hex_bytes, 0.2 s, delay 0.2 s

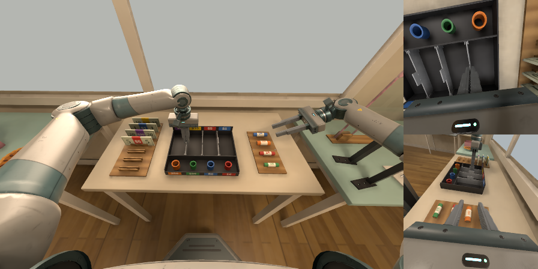R 364 464 464, -87 50 1, 1 0 100, 44. L -80 535 457, 0 100 0, -100 0 2, 2. Base. Head 0 47. Camera 584, 0 73 68, 100 0 0

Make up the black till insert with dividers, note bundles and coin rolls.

800800800800800800A7D8047FF807800800800D37800800800800800
